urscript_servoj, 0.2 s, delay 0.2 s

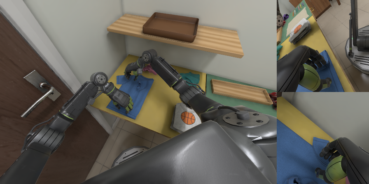R joints 39 29 -28 84 56 -73 -25, 566 -184 58, 1 0 -100, 69 73 1, 31, tips 15 26 124, 21 71 125, 4 73 125, -12 72 122, -28 74 109. L joints 49 7 -59 80 82 -93 -74, 374 -56 39, -1 0 -100, 71 70 -1, 36, tips 15 -21 124, 21 -72 125, 4 -72 125, -13 -73 121, -27 -75 110. Torso joints 368. Base. Head -23 54. Camera 90 -30 587, 54 -23 -81, -39 -92 0
servoj([0.6856, 0.4997, -0.4882, 1.4576, 0.9779, -1.2795, -0.4303]) # right
rq_move(172) # right
set_thumb([0.015, 0.026, 0.124]) # right
set_index([0.021, 0.071, 0.125]) # right
set_middle([0.004, 0.073, 0.125]) # right
set_ring([-0.012, 0.072, 0.122]) # right
set_little([-0.028, 0.074, 0.109]) # right
servoj([0.8631, 0.1244, -1.0283, 1.3994, 1.4249, -1.6258, -1.2879]) # left
rq_move(158) # left
set_thumb([0.015, -0.021, 0.124]) # left
set_index([0.021, -0.072, 0.125]) # left
set_middle([0.004, -0.072, 0.125]) # left
set_ring([-0.013, -0.073, 0.121]) # left
set_little([-0.027, -0.075, 0.110]) # left
set_torso([0.368])
set_base([0.000, 0.000, 0.0000])
set_head([-0.4040, 0.9437])

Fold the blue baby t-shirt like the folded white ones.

servoj([0.6126, 0.5888, -0.4377, 1.5527, 1.0083, -1.2905, -0.4086]) # right
rq_move(166) # right
set_thumb([0.015, 0.023, 0.124]) # right
set_middle([0.004, 0.072, 0.126]) # right
set_little([-0.027, 0.074, 0.109]) # right
rq_move(159) # left
set_index([0.021, -0.073, 0.125]) # left
set_little([-0.028, -0.074, 0.109]) # left
set_base([0.000, 0.000, 0.0001])
